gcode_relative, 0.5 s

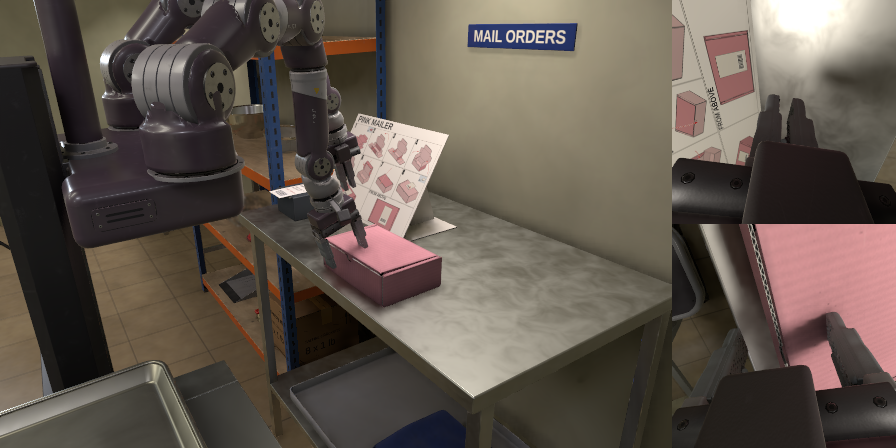R 411 17 75, 30 1 -95, 95 3 30, 76. L 534 212 159, 26 1 -96, -95 17 -26, 10. Base. Camera -108 -891 560, 44 81 -37, 87 -49 -4

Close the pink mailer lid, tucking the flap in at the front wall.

T1 G91 G1 X0.3 Y0.7 Z-7.1 A0.0 B0.0 C0.0 S76.2
T2 G91 G1 X-32.0 Y67.0 Z-3.3 A4.0 B-6.8 C-2.3 S10.4
